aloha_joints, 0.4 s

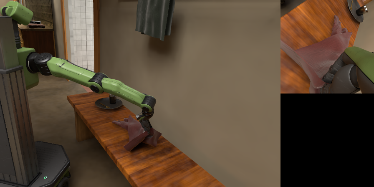R joints -63 80 16 76 33, 79 -787 163, 1 -41 -91, 76 60 -26, 0, tips 16 42 125, 22 52 126, 4 49 125, -12 47 122. Torso joints 403. Camera -913 -887 796, 92 15 -37, 19 -98 7
[-1.091, 1.388, 0.282, 1.323, 0.572, 0.00, 0.016, 0.042, 0.125, 0.022, 0.052, 0.126, 0.004, 0.049, 0.125, -0.012, 0.047, 0.122, 0.403]

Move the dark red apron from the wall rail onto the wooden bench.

[-1.092, 1.390, 0.274, 1.331, 0.575, 0.00, 0.019, 0.072, 0.111, 0.019, 0.031, 0.117, 0.005, 0.041, 0.121, -0.012, 0.047, 0.122, 0.394]
